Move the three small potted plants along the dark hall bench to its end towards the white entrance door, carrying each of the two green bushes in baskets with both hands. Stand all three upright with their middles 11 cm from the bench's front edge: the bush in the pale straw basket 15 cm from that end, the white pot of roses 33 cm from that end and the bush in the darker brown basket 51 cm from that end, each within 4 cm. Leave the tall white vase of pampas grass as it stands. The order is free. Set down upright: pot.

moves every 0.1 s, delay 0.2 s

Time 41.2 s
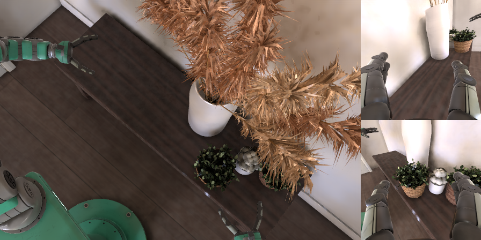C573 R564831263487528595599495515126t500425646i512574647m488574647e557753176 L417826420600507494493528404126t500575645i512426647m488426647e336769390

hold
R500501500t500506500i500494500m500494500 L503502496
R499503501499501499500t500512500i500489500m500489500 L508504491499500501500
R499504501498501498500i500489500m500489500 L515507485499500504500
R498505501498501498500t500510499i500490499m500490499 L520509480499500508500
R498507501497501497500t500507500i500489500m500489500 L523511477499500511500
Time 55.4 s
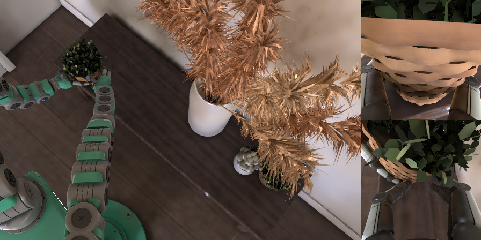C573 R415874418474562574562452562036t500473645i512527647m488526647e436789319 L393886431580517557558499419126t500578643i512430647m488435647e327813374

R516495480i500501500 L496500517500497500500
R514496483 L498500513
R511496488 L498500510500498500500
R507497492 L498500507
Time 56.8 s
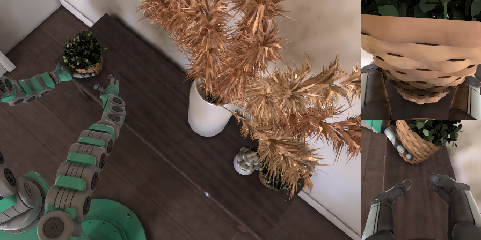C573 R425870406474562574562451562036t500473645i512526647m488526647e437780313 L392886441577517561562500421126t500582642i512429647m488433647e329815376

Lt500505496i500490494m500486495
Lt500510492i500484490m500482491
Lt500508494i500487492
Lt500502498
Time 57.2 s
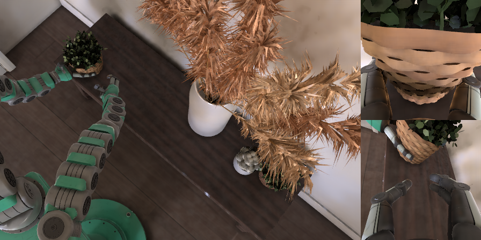C573 R425870406474562574562451562036t500473645i512526647m488526647e437780313 L392885441577517561562500421126t500584641i512426646m488429647e329814376

Lt500498501
Lt500497502
R501500499 L499499499
R506500495500501501500 L494498495
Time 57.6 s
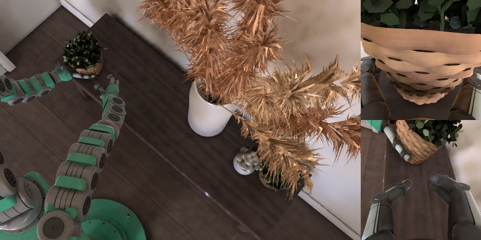C573 R425870406474562574562451562036t500473645i512526647m488526647e437780313 L392885441577517561562500421126t500590636i512413638m488414639e329814376

R512500489500503501500 L487498490
R519500483499505501500 L481496484
R525499479499506502500 L477495479
R531499474498507502500 L478494470499501500500
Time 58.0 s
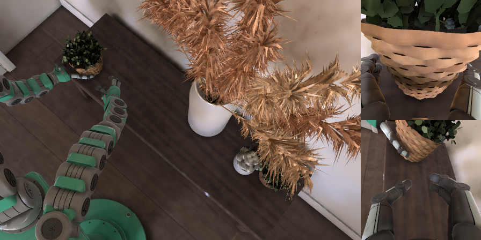C573 R427870404474561575563452561036t500473645i512526647m488526647e438779312 L390884440577517561562500422126t500589637i512413638m488413639e327813376

R535499469496508501500 L481493462499502502500
R538498467495509502500 L494493454497503505500
R540497466494510502500e533478484 L509493452495503508500
R543499464493510502500e540477486 L522494456492504511500
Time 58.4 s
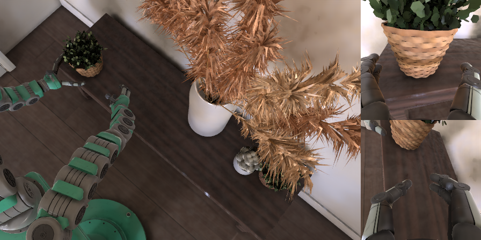C573 R440870393481563576571455555036t500473645i512526647m488526647e443774305 L380882427577519561562500422126t500588637i512413638m488413639e317807371

R542497465493510502500e544477485 L529496462489505513500
R542498464494510503500e546481483 L533496468489505515500
R541497464496510503500e547485479 L535497470489504516500
R542499463497510503500e548489475 L537498471489504516500e559459515
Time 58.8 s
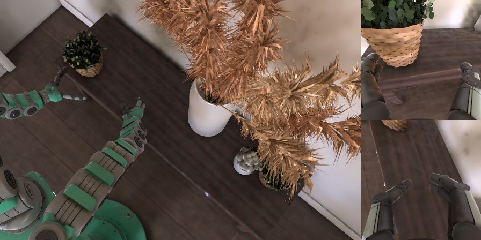C573 R456869380489567573578461548036t500473645i512526647m488526647e458766297 L385880410575533557560502420126t500588637i512413638m488413639e321792370

R543498464498510504500e551492473 L539497471489505515500e566461513
R543498464499509504500e553493473 L542499468490505514500
R542498464499509503500e554495473 L545498468492504512500
R541497466500509503500e551495474 L544499469494504508500
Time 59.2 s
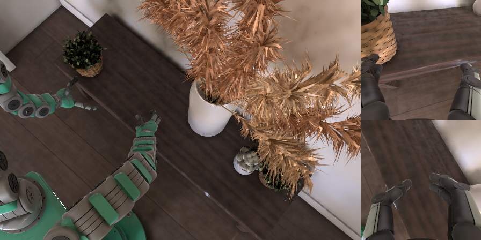C573 R475868362498570571587466535036t500473645i512526647m488526647e477762286 L401879396566560546556502417126t500588637i512413638m488413639e345776375

R541497467500509504500e549496476 L543499470497504504500
R540498466500509504500e547496478 L542499472499504501500
R540498466500509503500e543497475 L542499473500504500500
R539499465500509504500e539498473 L542499473500503500500
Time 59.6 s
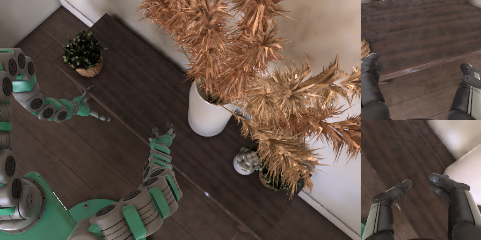C573 R490868350505570571592469524036t500473645i512526647m488526647e497760275 L417878384560570538552502415126t500588637i512413638m488413639e371769376

R540499466500509504500e537499471 L542500473500503500500
R538499466500509503500e534500467 L543500474500503500500
R540498466501509503500e532499470 L544499475500503499500
R541498466501509503500e531499468 L545499474500503499500
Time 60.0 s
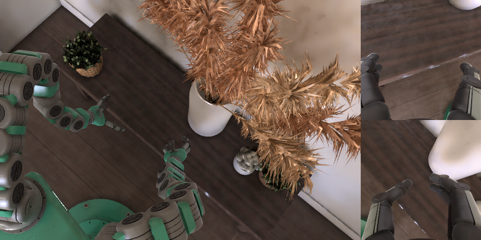C573 R509867333512571570596475509036t500473645i512526647m488526647e514760263 L437878371561571535548503412126t500588637i512413638m488413639e392770371

R540499465500510503500 L545499472500503500500
R540499464501510504500 L545499471500503500500
R541499464501510504500e526499464 L546499472500503500500
R542498464501510503500e524497467 L546500472500503500500
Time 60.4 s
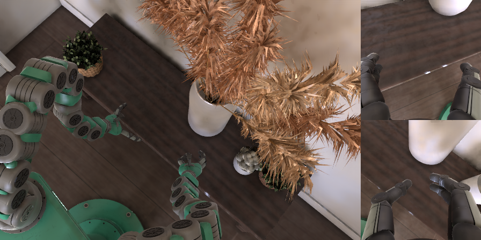C573 R526866319520571568597478494036t500473645i512526647m488526647e527759249 L457877360562571533544503410126t500588637i512413638m488413639e413770364

R542498464501510502500e521498464 L546499472500503499500
R542498464501511503500e517500459 L546499472500503499500
R542498464501511503500e516498463 L547499473500503500500
R542498465501510503500e517496470 L547499474500503500500
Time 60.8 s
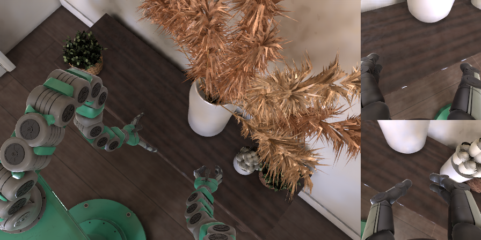C573 R543865303526570566596483480036t500473645i512526647m488526647e537759233 L476877348564571530540502408126t500588637i512413638m488413639e433770353

R541499465501510503500e515496470 L548499475500503500500
R541499464501510502500 L548499475500503500500
R541498464501511502500 L548500474500503499500
R542498464502511502500e511498473 L549499477500503498500
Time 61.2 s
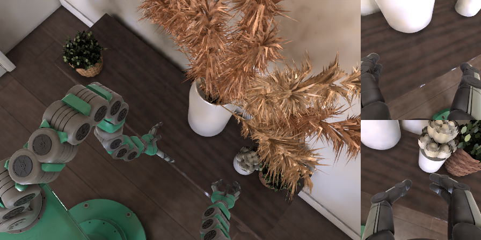C573 R561865288533571563593488465036t500473645i512526647m488526647e544758218 L497877337565571527536502407126t500588637i512413638m488413639e452768339

R543498464504511501500 L549499478500503498500
R542498464504510500500 L548500478501502498500
R541499465505510500500 L549499479501502497500
R540499465505510500500 L547499479500503498500
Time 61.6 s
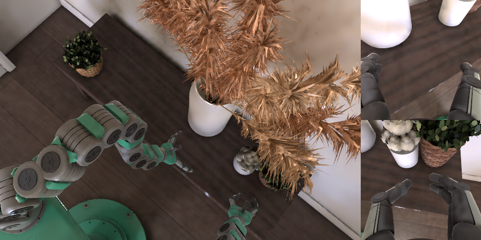C573 R579864272540569560587492450036t500473645i512526647m488526647e548758205 L517877326568570523532501405126t500588637i512413638m488413639e467766324

R538499467504510499500 L546499482500502498500
R535499470503509499500 L543499484500502499500
R531499473502508500500 L539499486500502500500
R527499476502507501500 L533499487500502501500
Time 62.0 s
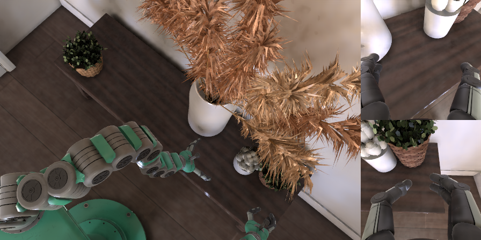C573 R597863258549565558579496438036t500473645i512526647m488526647e553759196 L538877318571568521528500404126t500588637i512413638m488413639e480767308

R524498480501506501500 L528499490500501501500
R521499483500505500500 L523500491500501501500
R516499487500504500500 L519500493499501501500
R510500490500503501500 L514499495
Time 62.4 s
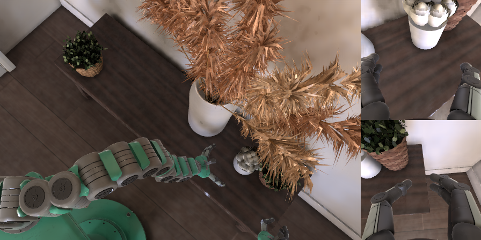C573 R609863247553564555572499431036t500473645i512526647m488526647e556759192 L552877312571568519526500403126t500588637i512413638m488413639e488767298

R505500495 L506499498500500501500
R501501499500501500500
R500500500 L500500500
R500500500
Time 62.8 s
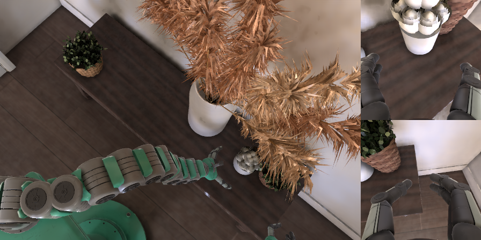C573 R614862243555564553570500428036t500473645i512526647m488526647e558758191 L558877310570570518525500403126t500588637i512413638m488413639e491768294

L502500501t500496503i500504503m500504503
L508501504t500491506i500510506m500510506
L514502507t500488507i500512507m500512507
L520503509t500498501i500501501m500502501
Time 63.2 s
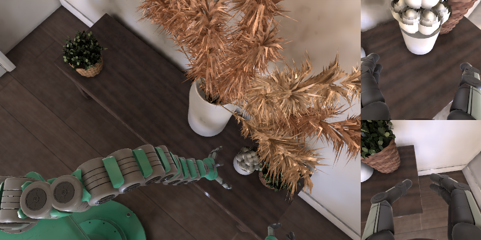C573 R614862243555564553569500428036t500473645i512526647m488526647e558758191 L559877310570570518525500403126t500588637i512413639m488414639e491768294

L524503509t500492503i500506502m500506502
L527504508t500501500i500501501m500502501
L528505509t500499501i500503502
L526504507t500499501m500502502
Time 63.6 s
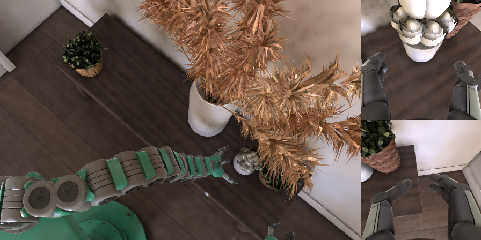C573 R614862243555564553569500428036t500473645i512526647m488526647e558758191 L567878313569570517525500403126t500580642i512421643m488422644e495771294

L523503506t500497502i500503502
L519503504t500490504i500506502m500509504
L515503505t500499501i500501500m500501500
L511503502t500500501i500501501
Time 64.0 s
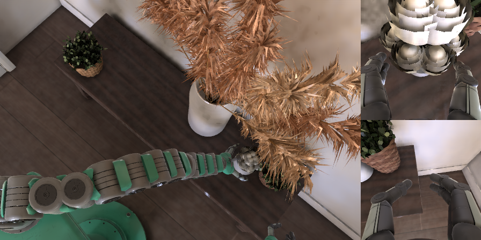C573 R614862243555564553569500428036t500473645i512526647m488526647e558758191 L577879316569570517525500403126t500578644i512423645m488425646e499776294

L509500502t500503499i500499500m500497499
L505499501
Lm500499500
L500501500
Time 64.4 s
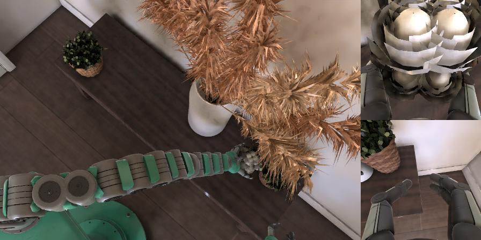C573 R614862243555564553569500428036t500473645i512526647m488526647e558758191 L583880318569570518525500403126t500575646i512426646m488427647e501780294

hold
Lt500495500i500505500m500505500
Lt500490500i500510500m500510500
Lt500488500i500512500m500512500
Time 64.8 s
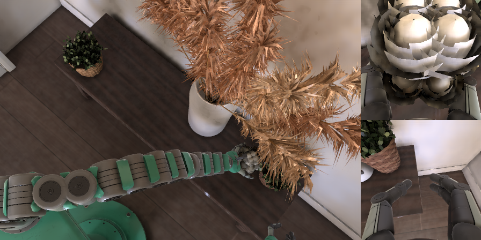C573 R614862243555564553569500428036t500473645i512526647m488526647e558758191 L584880318570570518525500403126t500575645i512426646m488426647e501780294

Lt500489500i500511500m500511500
Lt500492500i500511500m500511500
Lt500501501i500511500m500511500
Lt500502501i500501500m500501500
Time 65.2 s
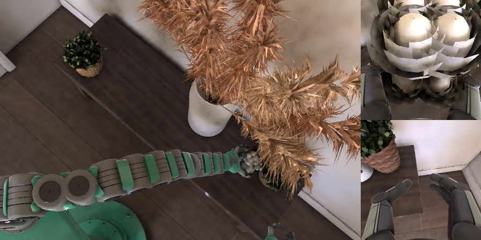C573 R614862243555564553569500428036t500473645i512526647m488526647e558758191 L584880318570570518525500403108t500564646i512439647m488438647e501780294

Lt500491503i500505501m500505501
Lt500479503i500509502m500509502
Lt500478503i500513502m500512502
Lt500479501i500519501m500518501
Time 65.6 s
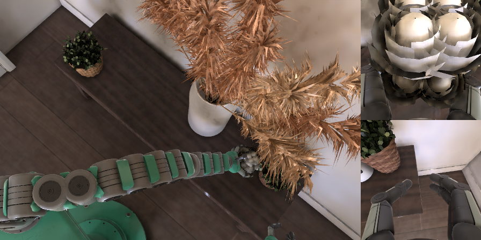C573 R614862243555564553569500428036t500473645i512526647m488526647e558758191 L584881318570570518525500403106t500565646i512442647m488442647e501780294

Lt500480500i500520500m500519500
hold
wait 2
L498493500
L495486500500499500500
